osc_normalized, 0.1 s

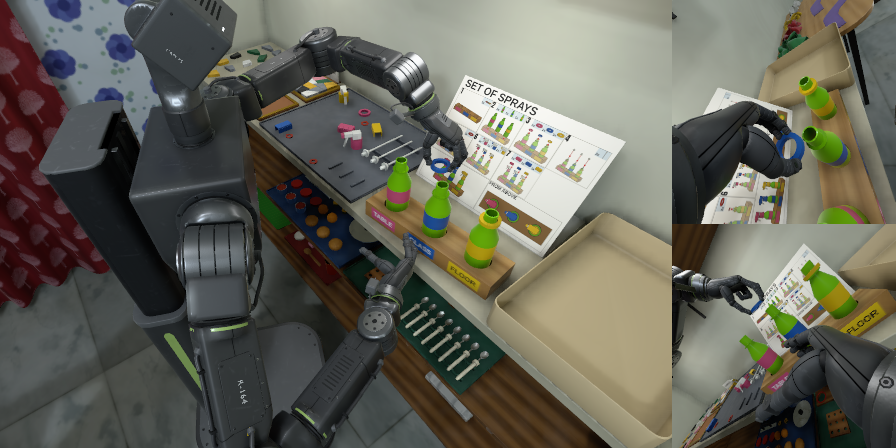R 375 -72 937, -14 99 0, 99 14 0, 81, tips 13 -10 103, 18 89 104, 3 90 105, -11 90 102, -24 88 86. L 528 37 1043, 0 -1 -100, -82 57 0, 35, tips 13 -16 104, 20 -62 106, 5 -65 104, -8 -36 47, -18 -35 42. Base. Camera 181 -604 1569, 12 69 -71, 98 -21 -4

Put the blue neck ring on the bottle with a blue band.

[0.000, 0.000, 0.000, 0.000, 0.000, 0.000, -1.00, 0.000, 0.000, 0.000, 0.000, 0.000, 0.000, 0.000, 0.000, 0.000, 0.000, 0.000, 0.000, 0.000, 0.000, 0.000, -0.005, -0.038, -0.047, -0.002, 0.001, -0.017, 0.50, 0.000, 0.000, 0.000, 0.000, 0.000, 0.000, 0.000, 0.000, 0.000, 0.000, 0.000, 0.000, 0.000, 0.000, 0.000, 0.000, 0.000, 0.000]
